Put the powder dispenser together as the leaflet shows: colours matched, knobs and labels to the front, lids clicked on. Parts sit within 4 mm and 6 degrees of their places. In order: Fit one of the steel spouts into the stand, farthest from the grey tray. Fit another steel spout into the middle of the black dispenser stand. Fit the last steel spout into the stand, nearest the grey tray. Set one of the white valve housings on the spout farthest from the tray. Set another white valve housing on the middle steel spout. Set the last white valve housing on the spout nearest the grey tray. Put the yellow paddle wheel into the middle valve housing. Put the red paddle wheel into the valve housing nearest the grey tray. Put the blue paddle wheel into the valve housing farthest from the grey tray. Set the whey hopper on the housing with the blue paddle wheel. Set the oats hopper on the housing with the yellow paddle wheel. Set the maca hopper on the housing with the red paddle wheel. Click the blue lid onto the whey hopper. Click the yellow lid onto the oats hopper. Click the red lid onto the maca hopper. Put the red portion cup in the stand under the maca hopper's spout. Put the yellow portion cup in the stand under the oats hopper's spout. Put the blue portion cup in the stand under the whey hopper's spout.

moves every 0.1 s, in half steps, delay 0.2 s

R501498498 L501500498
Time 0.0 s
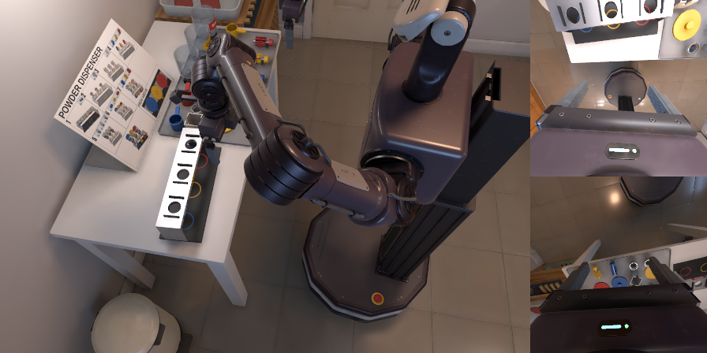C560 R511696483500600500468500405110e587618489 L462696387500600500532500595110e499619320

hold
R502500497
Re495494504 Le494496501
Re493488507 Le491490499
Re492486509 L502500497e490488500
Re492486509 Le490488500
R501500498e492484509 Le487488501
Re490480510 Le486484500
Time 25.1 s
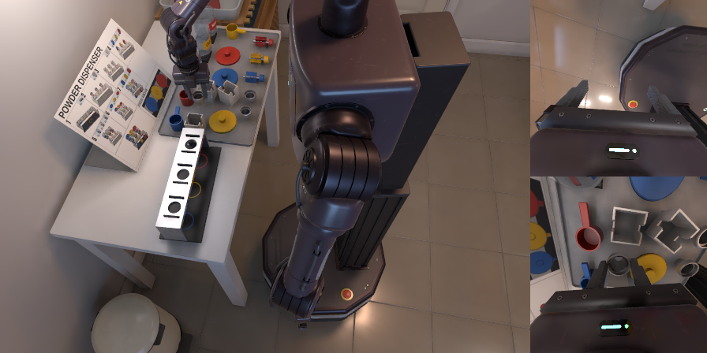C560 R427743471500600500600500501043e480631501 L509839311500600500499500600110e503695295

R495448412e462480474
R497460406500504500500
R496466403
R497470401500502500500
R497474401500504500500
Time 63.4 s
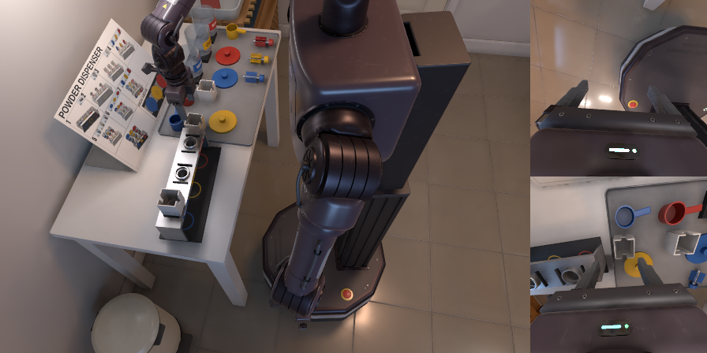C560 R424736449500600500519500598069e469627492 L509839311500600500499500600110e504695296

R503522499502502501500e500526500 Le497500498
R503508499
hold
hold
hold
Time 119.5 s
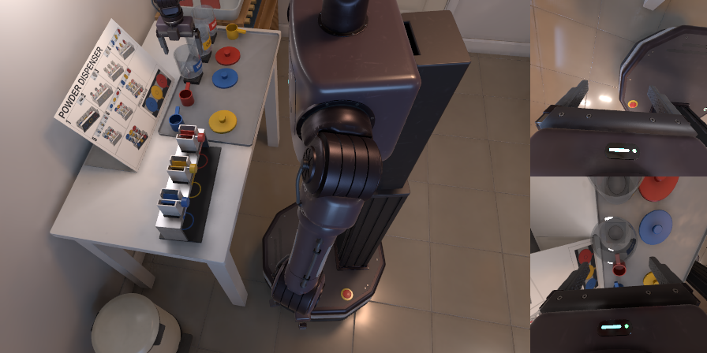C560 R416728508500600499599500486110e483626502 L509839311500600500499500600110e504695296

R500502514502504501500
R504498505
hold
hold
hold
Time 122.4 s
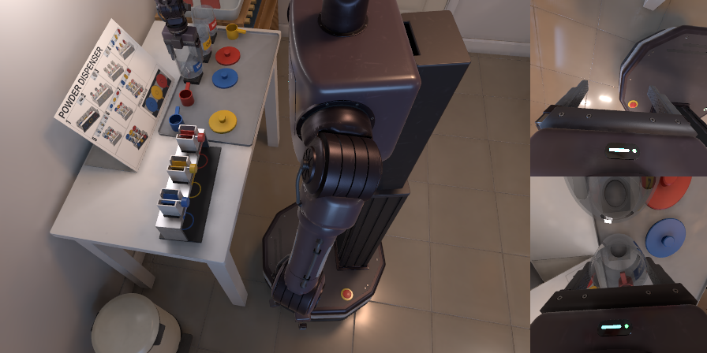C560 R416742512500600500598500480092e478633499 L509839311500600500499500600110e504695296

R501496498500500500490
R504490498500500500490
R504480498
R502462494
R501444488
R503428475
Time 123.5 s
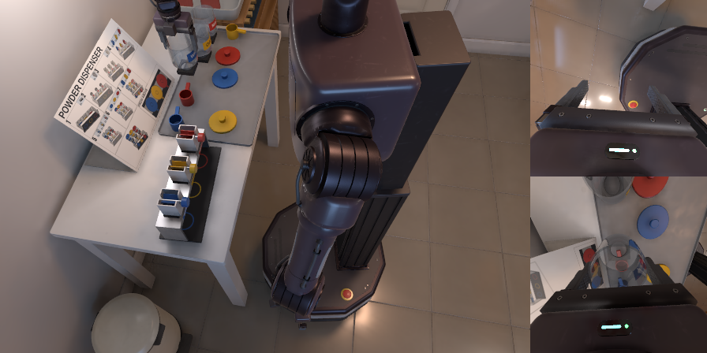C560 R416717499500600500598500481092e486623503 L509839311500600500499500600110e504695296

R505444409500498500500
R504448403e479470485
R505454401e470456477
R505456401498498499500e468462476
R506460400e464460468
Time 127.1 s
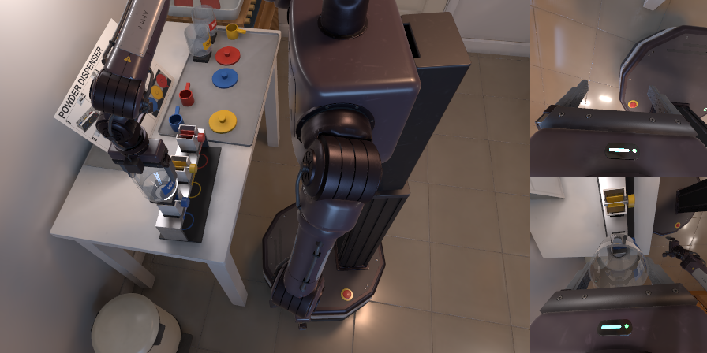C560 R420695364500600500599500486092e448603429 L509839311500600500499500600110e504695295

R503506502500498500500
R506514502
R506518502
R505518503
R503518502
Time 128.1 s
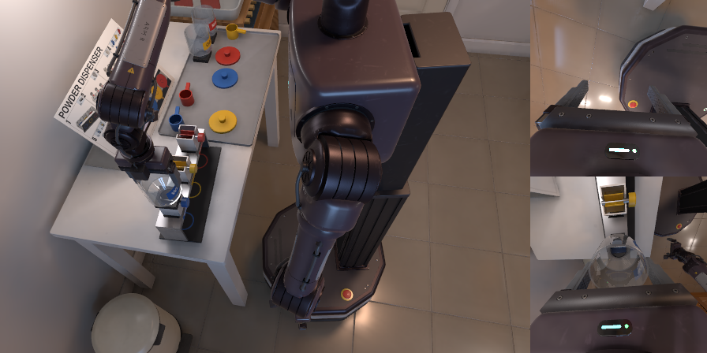C560 R420703364500600500599500487092e447608428 L509839311500600500499500600110e504695295

hold
R503500502500500500518
R503502502
hold
hold
hold
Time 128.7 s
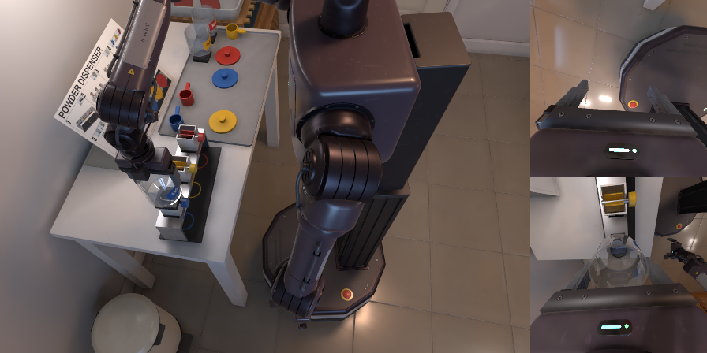C560 R421704364500600500599500487103e447608428 L509839311500600500499500600110e504695295

R502492501
R502484501
R502470504
R503452507
R505444525e509464526
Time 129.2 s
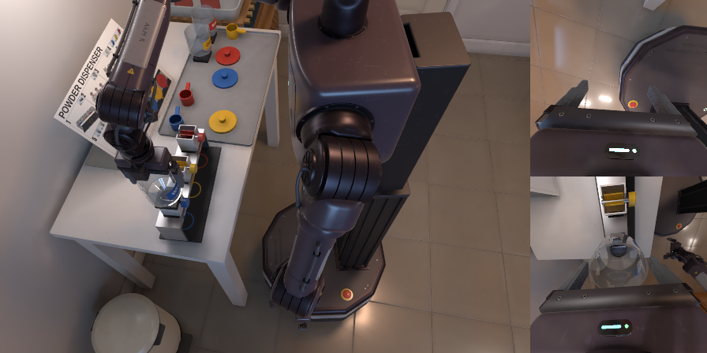C560 R421702363500600500599500487110e447606429 L509839311500600500499500600110e504695295

R508446549e512460547
R509462562e517456553
R509484562e515470549
R505500545e506492538
R503512524e499504519
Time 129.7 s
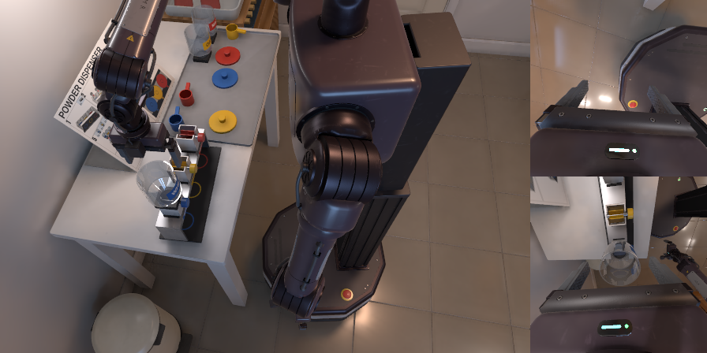C560 R422689374500600500599500487110e451596440 L509839311500600500499500600110e504695295

R503512509500500500500
hold
hold
hold
B500499500
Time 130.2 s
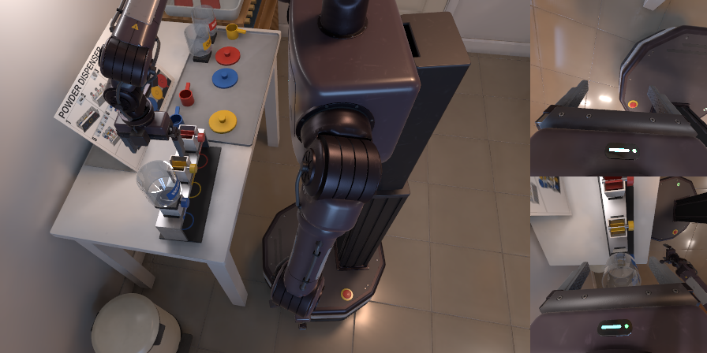C560 R422691378500600500599500487110e451596443 L509839311500600500499500600110e504695296

B498490500
B494475500
B491461500
B489453500
B488450500
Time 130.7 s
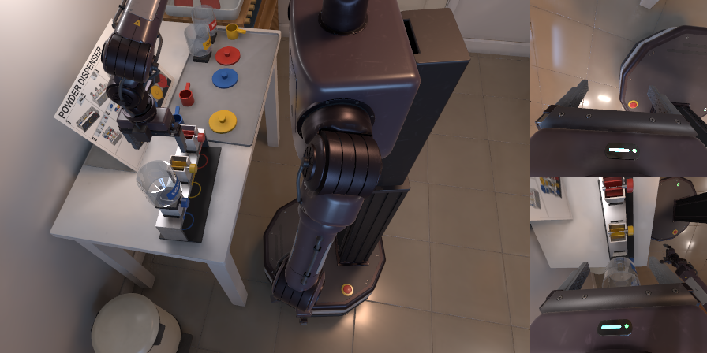C560 R424691387500600500599500487110e453596454 L511839320500600500499500600110e506695305

B489454500
B492465500
B495480500
hold
hold
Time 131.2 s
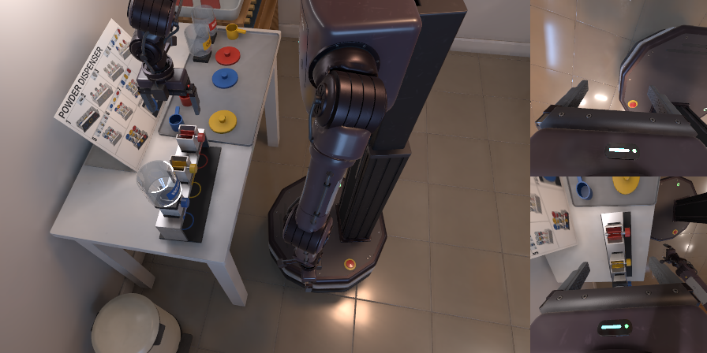C560 R429691412500600499599500487110e458597475 L516838344500600499499501600110e511695327

hold
hold
hold
hold
hold
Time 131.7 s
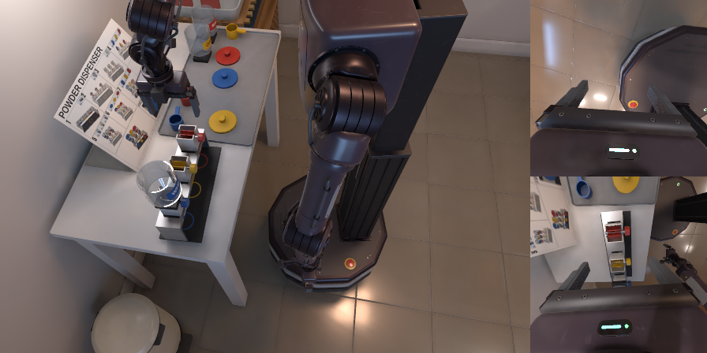C560 R429691409500600500599500487110e458596474 L516839342500600500499500600110e511695327

hold
hold
hold
R502500511
R501504523
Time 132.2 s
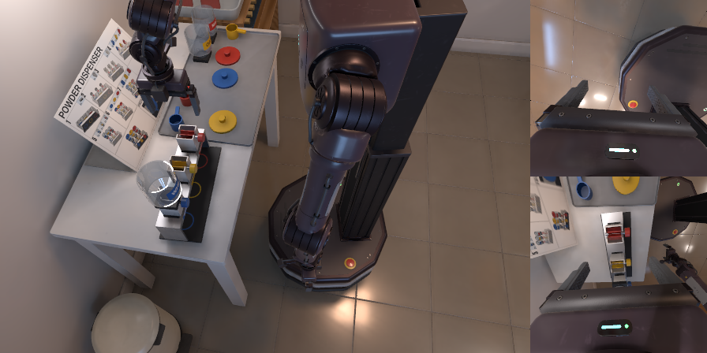C560 R429691410500600500599500487110e458596474 L516839342500600500499500600110e511695327

R501510542
R499514558
R497520578500502500500
R499524594e515508566
R497526600e520506570
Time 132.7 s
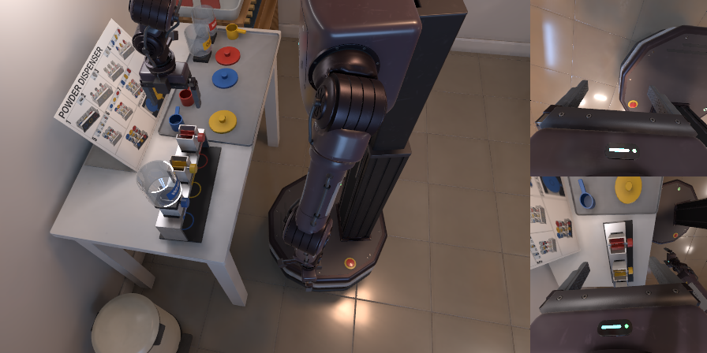C560 R428695423500600500599500486110e459598485 L516839342500600500499500600110e511695327

R496526601500502500500e525510570
R497528603e527514570
R497528603500502500500
R496526601e530532569
R497528603
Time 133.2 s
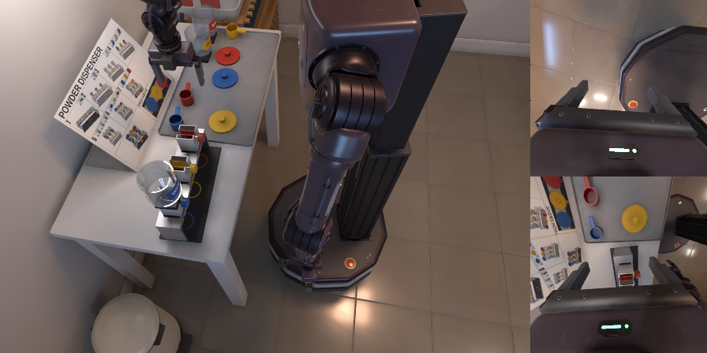C560 R427703451500600500599500485110e467601506 L516839342500600500499500600110e511695327

R497528603500502500500
R496526601e537534552
R496526601502502501500e536536547
R497528603e537534542
R496528601502502501500e536532537
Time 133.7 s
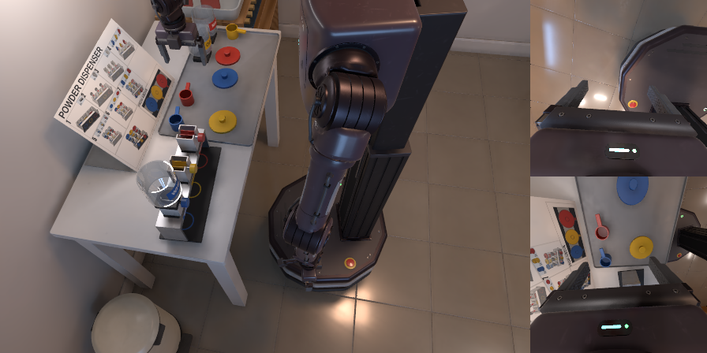C560 R425711480500600499599500484110e478611523 L516839342500600500499500600110e511695327

R497528600e531528529
R497526600500502500500e531536529
R496526601e526530523
R497528603502502501500
R495526599502502501500e513520509
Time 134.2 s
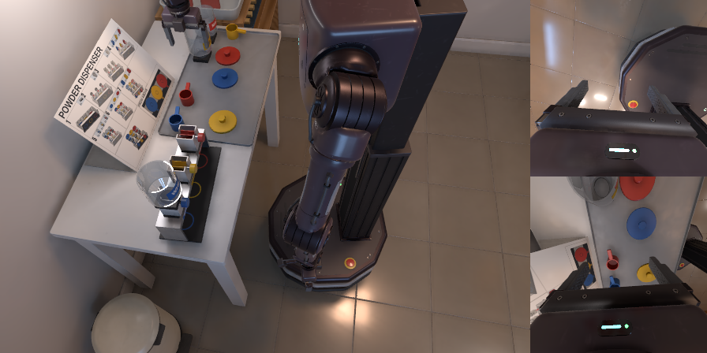C560 R424719508500600499598500482110e488619532 L516839343500600500499500600110e511695327

R498524595e505520503
R497524593502502501500e499520502 Le499500502
R496518577502502501500e494518498
R500516560e491516496
R500510539e492512497
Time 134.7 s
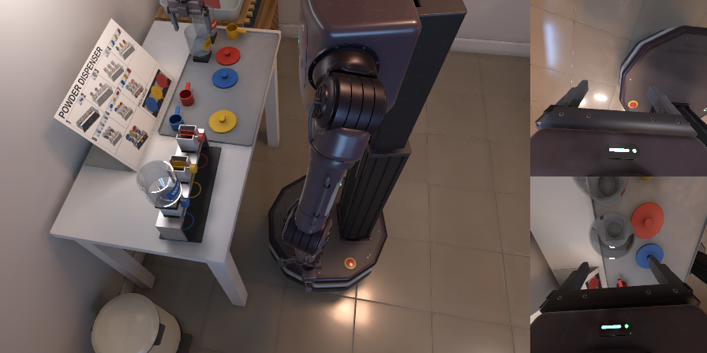C560 R423726535500600500598500481110e490624533 L516839342500600500499500600110e511695327

R500504522
R499498509
hold
hold
hold
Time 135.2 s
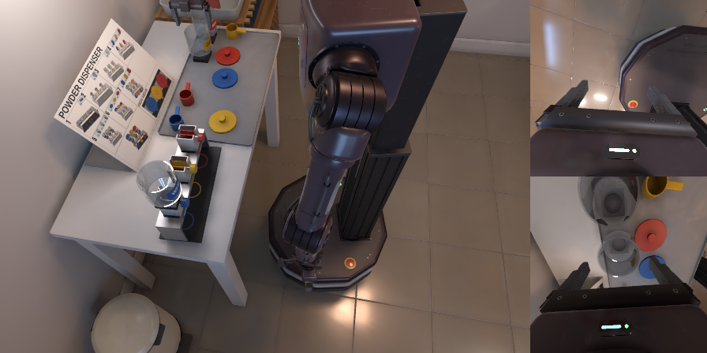C560 R422728541500600500598500481110e489626533 L516839343500600500499500600110e511695327

hold
R502498497
R502498494
hold
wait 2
R504504498
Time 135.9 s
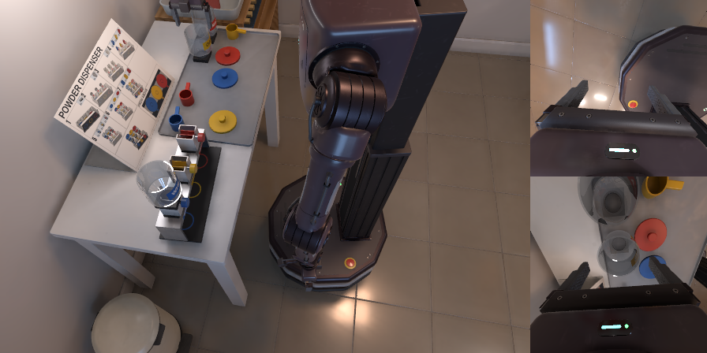C560 R422728541500600500598500480110e489626533 L516839343500600500499500600110e511695327

R504512498500502500500
R504526498
R504538498
R503542499
R501540498
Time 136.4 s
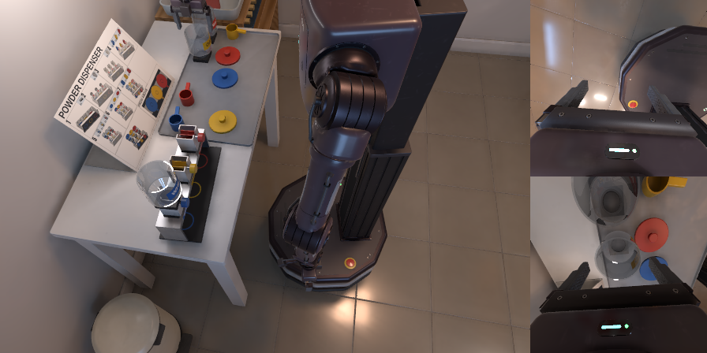C560 R423734541500600500598500480110e487629532 L516839343500600500499500600110e511695327

R502528497
R502516497
R503506499
hold
hold
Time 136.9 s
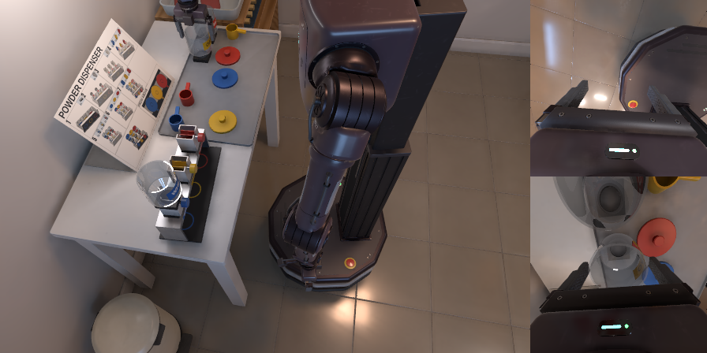C560 R422742541500600500598500480110e485632530 L516839343500600500499500600110e511695327

R502498497500500500460
R502498497500500500460
R501498498500500500460
R503496499500500500460
R504496498500500500460
R501496498500500500490
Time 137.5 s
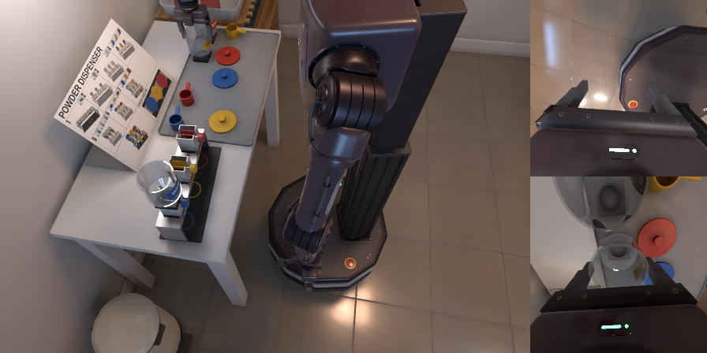C560 R423742541500600500598500480092e485632530 L516839343500600500499500600110e511695327

R501496498499500502490
R502488497500500500490
R503478492
R503466475
R503454456
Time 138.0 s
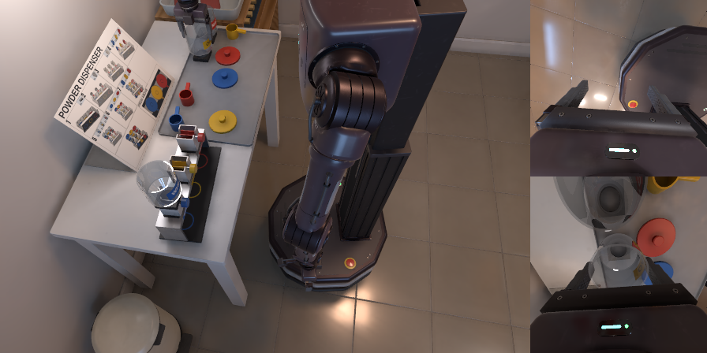C560 R422740540500600500598500480092e486631531 L516839343500600500499500600110e511695327

R501444435
R502440419500498500500
R503440410e502476501
R503440407e492478494
R503442407500498500500e488480492
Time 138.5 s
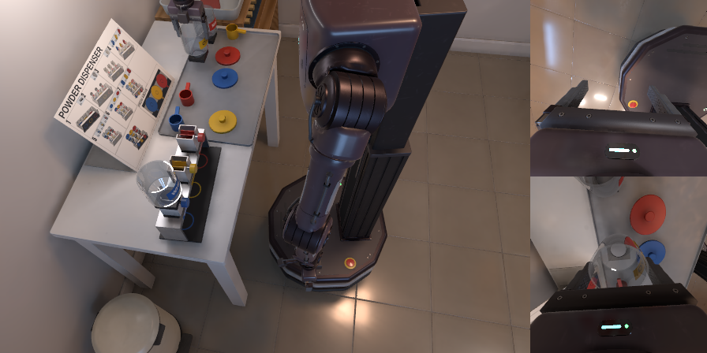C560 R423725522500600500598500480092e489625533 L516839343500600500499500600110e511695327

R504442406e482480488
R502444405
R502446402498498499500e467472475
R503450400e463464470
R503454400e460456463
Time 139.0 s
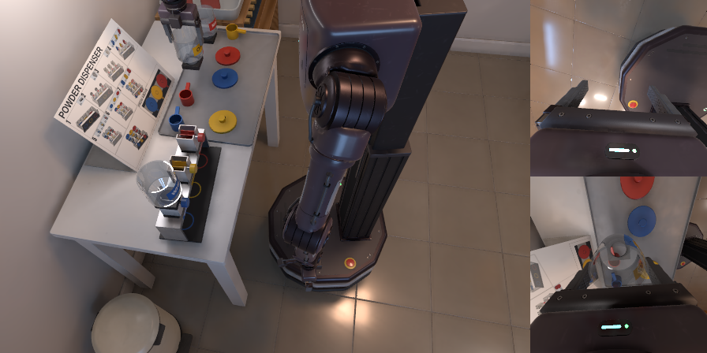C560 R423710496500600500598500482092e485619529 L516839343500600500499500600110e510695327

R504458399500498500500e456458455
R503460397e456458448
R503466397e455464442
R504470396e456472441
R503474393e457468432
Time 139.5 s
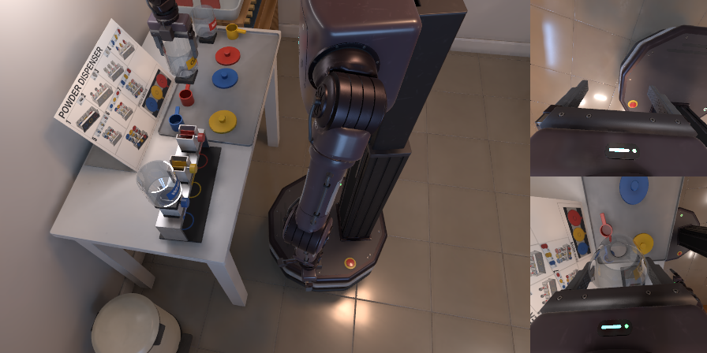C560 R423699467500600500598500483092e473608517 L516839342500600500499500600110e511695327

R503478393500498500500e457470425
R503482393e458484423
R503486393e462492421
R503490393499498502500
R503494393e472492410
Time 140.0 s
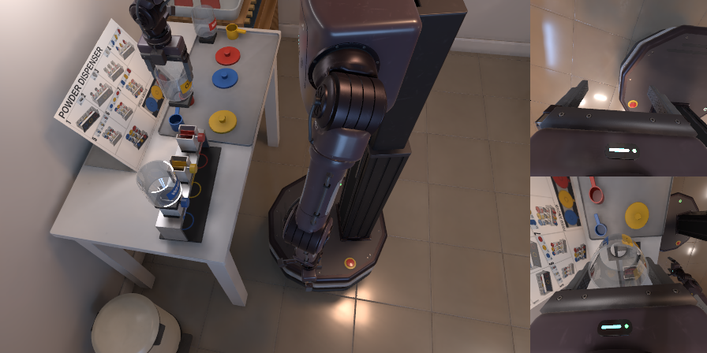C560 R423694437500600500599500483092e462601496 L516839343500600500499500600110e511695327

R503498393498498499500e480484402
R503500393
R504502396499498502500
R502504402
R501502418
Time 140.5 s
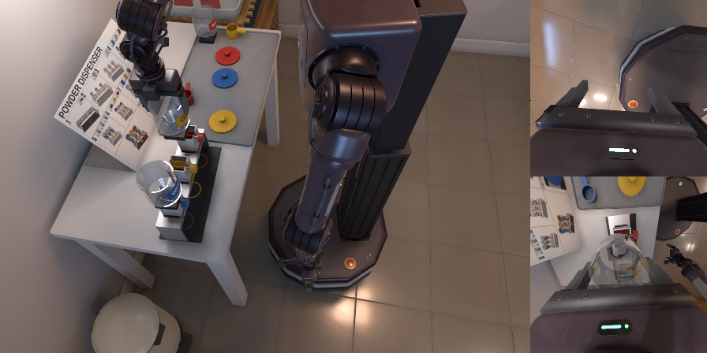C560 R423694407500600500599500485092e456601470 L516839342500600500499500600110e511695327

R504502435
R503500456
R503500478
R503498492
R503498499
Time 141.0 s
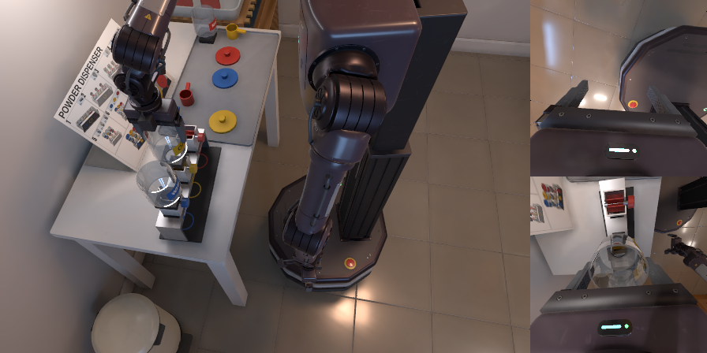C560 R423695390500600500599500486092e456604455 L516839342500600500499500600110e511695327

hold
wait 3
R502498504
R502498508
hold
hold
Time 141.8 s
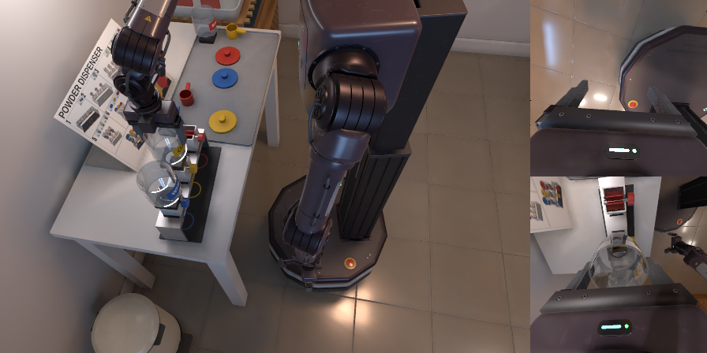C560 R423695390500600500599500486092e456604455 L516839342500600500499500600110e511695327

hold
R504506501500498500500e501500491
R506514502e500504490
R506520502e497510493
R505522503
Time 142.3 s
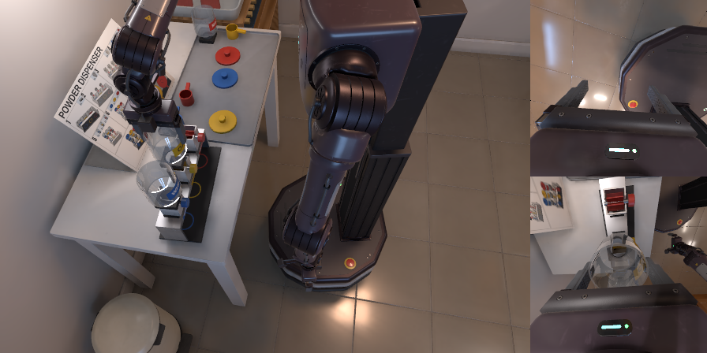C560 R424696390500600500599500486092e456604454 L516839342500600500499500600110e511695327

R503520502
R502518501500500500500
R502516501
R503512502
R503506502
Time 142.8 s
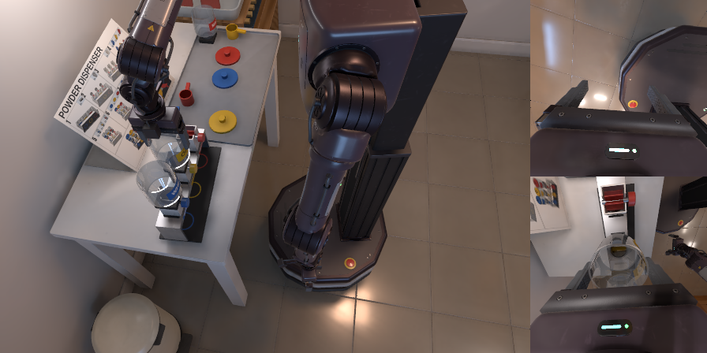C560 R424702390500600500599500487092e455607453 L516839342500600500499500600110e511695327

hold
hold
R502498501
hold
hold
hold
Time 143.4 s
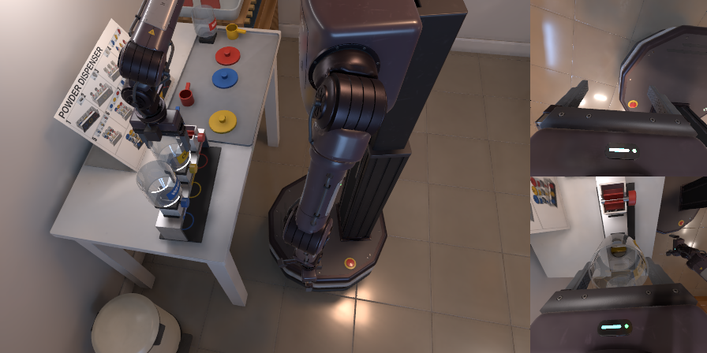C560 R424703390500600500599500487092e455608453 L516839342500600500499500600110e511695327

R502498504500500500518
hold
hold
hold
hold
hold
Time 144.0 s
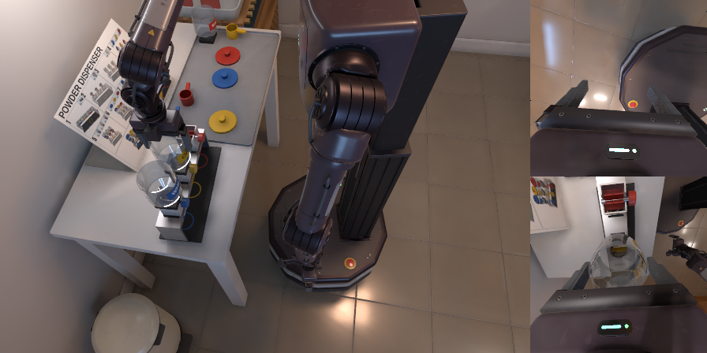C560 R424703390500600500599500487110e455608453 L516839342500600500499500600110e511695327

R503496502
R503490502
R502476504
R502458508
R503446524
R504448554
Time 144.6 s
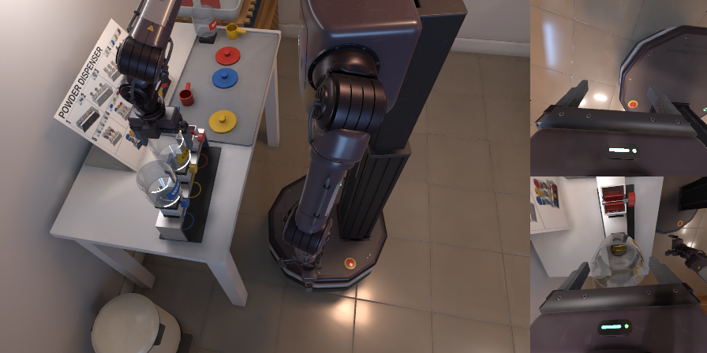C560 R424698391500600500599500486110e455605455 L516839342500600500499500600110e511695327

R503458580
R503476599e506478587
R502492606498502499500e511484590
R502502606
R504506604
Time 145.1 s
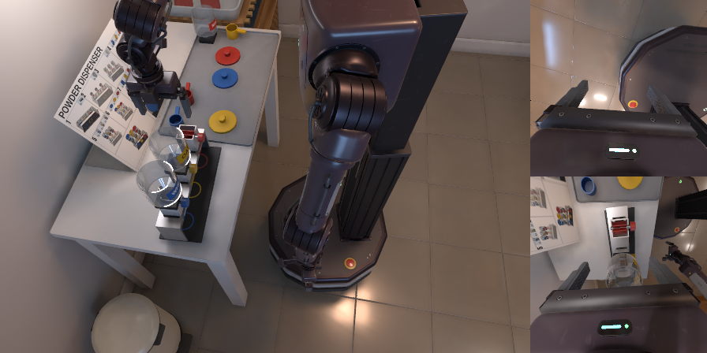C560 R424689413500600499599500486110e457598476 L516839343500600500499500600110e511695327

R505510605
R504512604
R502514606503502499500e531502572
R502514606e534502567
R504514604500502500500e537508567
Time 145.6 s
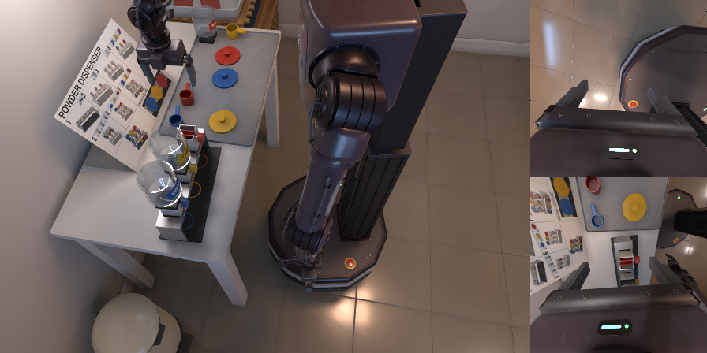C560 R424692442500600500599500485110e465599500 L516839342500600500499500600110e511695327

R505516603e539512563
R504518604e539514556
R502520603e540516552
R501520600e539516546
R503522602502502501500e538520543
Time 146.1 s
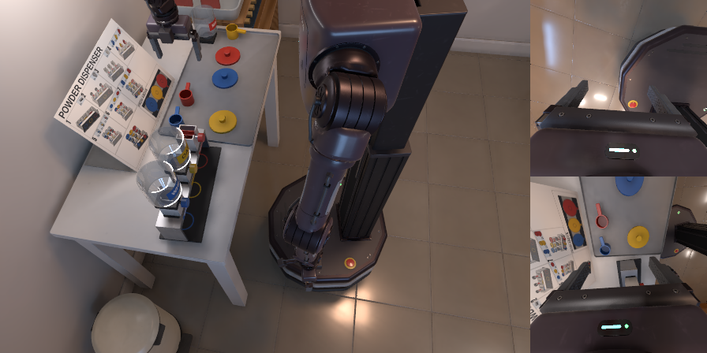C560 R425698471501600499599499484110e476602518 L516839343500600500499500600110e511695327

R504524600e537528542
R504524600e534536538
R503526602500502500500
R501528600
R504528597e524532521
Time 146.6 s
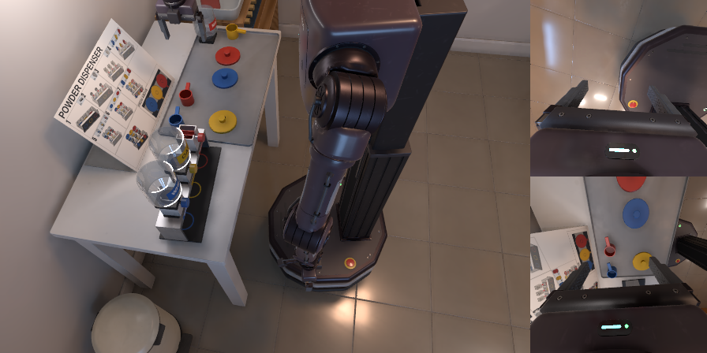C560 R425705500500600499599500483110e488610530 L516839343500600500499500600110e511695327

R504530597
R504532597502502501500e515530513
R502532596e509528508
R504532597e505526506
R502532596e494526501
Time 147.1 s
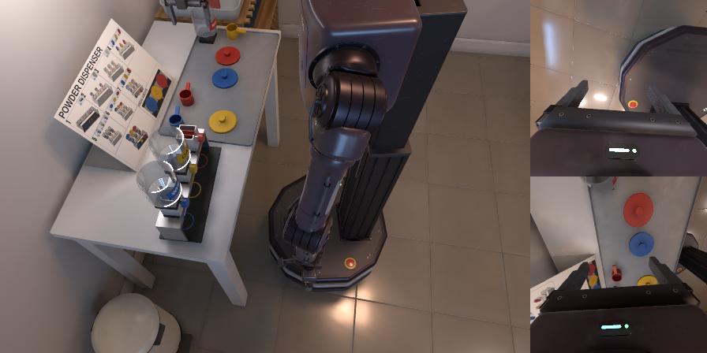C560 R426714528501600499598499482110e494618535 L516839343500600500499500600110e511695327

R502534596502502501500e488526497
R503534594e483526493
R503532592e475532487
R501528583
R502524567
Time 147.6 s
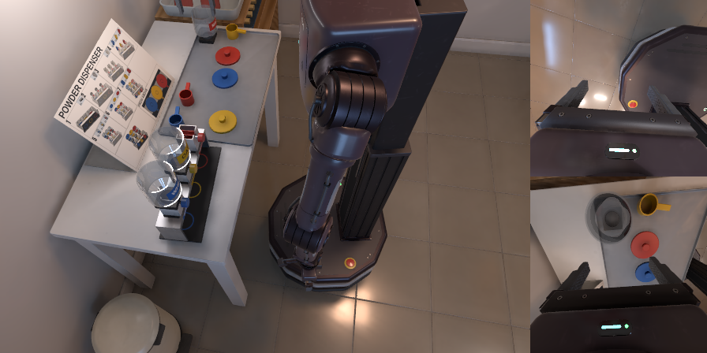C560 R426724555500600499598500482110e491626534 L516839343500600500499500600110e511695327

R504516551502502501500
R502508533
R502502518
hold
hold
